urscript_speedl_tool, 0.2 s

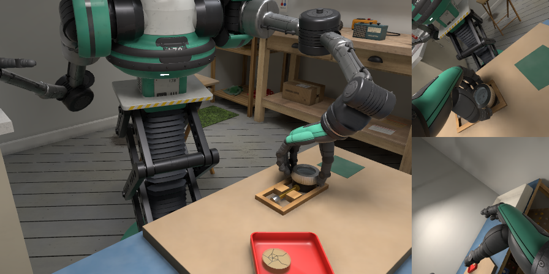R -362 149 616, 92 -11 -37, -37 -4 -93, 96, tips 15 -12 123, 21 106 124, 4 106 125, -13 107 122, -28 104 102. L 214 369 637, -1 100 0, 62 1 -79, 56, tips 15 -9 124, 21 -81 125, 3 -79 125, -12 -73 122, -28 -75 109. Base. Camera 1248, 0 41 91, 100 -1 0

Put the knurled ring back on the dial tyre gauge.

speedl(in_tool([0.000, 0.000, 0.000, 0.00, 0.00, 0.00]), a=5) # right
rq_move(0) # right
set_thumb([0.000, 0.000, 0.000]) # right
set_index([0.000, 0.000, 0.000]) # right
set_middle([0.000, 0.000, 0.000]) # right
set_ring([0.000, 0.000, 0.000]) # right
set_little([0.000, 0.000, 0.000]) # right
speedl(in_tool([-0.002, 0.000, 0.001, -0.01, 0.00, -1.64]), a=5) # left
rq_move(77) # left
set_thumb([-0.001, 0.019, 0.000]) # left
set_index([0.000, -0.026, 0.000]) # left
set_middle([0.000, -0.032, 0.000]) # left
set_ring([0.000, -0.049, 0.000]) # left
set_little([0.000, -0.049, 0.000]) # left
set_base([0.000, 0.000, 0.00])
